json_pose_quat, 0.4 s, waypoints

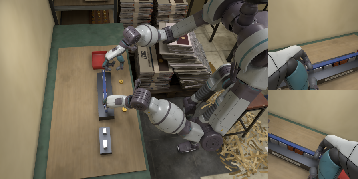R 697 -118 113, 1 27 -96, 100 -1 1, 14, tips 24 33 133, 26 81 135, 9 54 92. L 715 133 115, -1 -43 -90, -100 3 0, 15, tips 24 -34 133, 26 -83 135, 8 -54 92. Camera 774 794 1126, -14 -59 -80, -99 16 6
{"right": {"position": [0.697, -0.118, 0.113], "rotation": [0.094, -0.704, -0.697, -0.100], "gripper": 0.014, "thumb": [0.024, 0.033, 0.133], "index": [0.026, 0.081, 0.135], "middle": [0.009, 0.054, 0.092]}, "left": {"position": [0.715, 0.133, 0.115], "rotation": [0.159, 0.680, -0.699, 0.154], "gripper": 0.015, "thumb": [0.024, -0.034, 0.133], "index": [0.026, -0.083, 0.135], "middle": [0.008, -0.054, 0.092]}}

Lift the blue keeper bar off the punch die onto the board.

{"right": {"position": [0.745, -0.129, 0.110], "rotation": [0.188, -0.706, -0.651, -0.204], "thumb": [0.024, 0.034, 0.133], "index": [0.026, 0.082, 0.135], "middle": [0.008, 0.054, 0.093]}, "left": {"position": [0.765, 0.144, 0.110], "rotation": [0.223, 0.687, -0.652, 0.230], "gripper": 0.013, "thumb": [0.024, -0.035, 0.133], "index": [0.026, -0.080, 0.134]}}
